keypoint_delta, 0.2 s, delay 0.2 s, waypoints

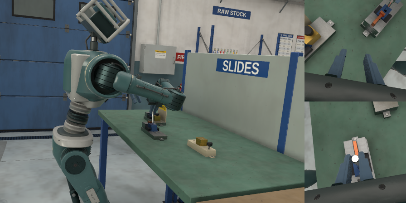R 27 321 1689, -21 82 53, 93 0 38, 15. L -75 297 1872, 46 81 -36, -62 0 -79, 36. Base. Camera 451, 1 15 99, 100 -7 0

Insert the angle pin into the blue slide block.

R499506498515500506488500494 L499500501 B500500500
